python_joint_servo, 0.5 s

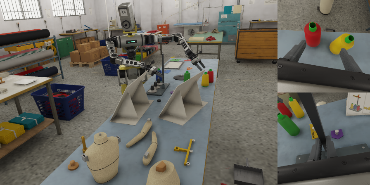R joints 67 1 -91 66 47 -19 25, 549 200 136, 46 76 -46, 85 -52 0, 13. L joints 99 77 -122 81 -130 45 -105, 499 622 149, 47 49 -73, 72 -69 0, 88. Torso joints 455. Base. Camera 2317 -311 712, -92 15 -37, 18 98 -6
right.servo_j([1.172, 0.022, -1.587, 1.148, 0.823, -0.328, 0.438])
right.gripper.move(0.013)
left.servo_j([1.726, 1.348, -2.128, 1.413, -2.261, 0.794, -1.836])
left.gripper.move(0.088)
torso.move(0.455)
base.move(0.000, 0.000, 0.000)

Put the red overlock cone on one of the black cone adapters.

right.servo_j([1.173, 0.022, -1.588, 1.147, 0.827, -0.329, 0.436])
right.gripper.move(0.000)
left.servo_j([1.683, 1.396, -2.130, 1.352, -2.289, 0.706, -1.843])
